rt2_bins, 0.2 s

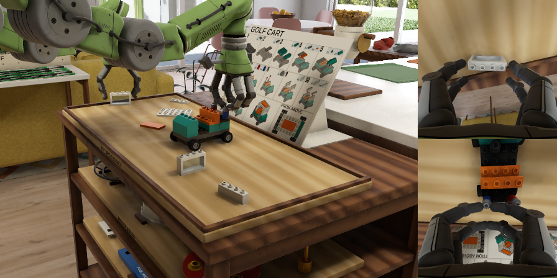R 616 -57 96, 0 0 -100, -7 100 0, 10, tips 19 -13 131, 18 12 130, -18 6 130, -18 -6 130. L 500 402 52, 0 0 -100, -96 28 0, 76, tips 18 46 147, 18 -46 146, -18 -46 147, -18 46 147. Base. Camera -14 -950 404, 50 80 -34, 85 -53 1

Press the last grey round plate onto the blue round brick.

0 128 128 129 128 128 128 233 128 124 130 128 132 130 128 132 130 128 124 130 128 128 128 128 128 128 146 128 122 128 128 134 128 128 134 128 128 122 128 128 128 128
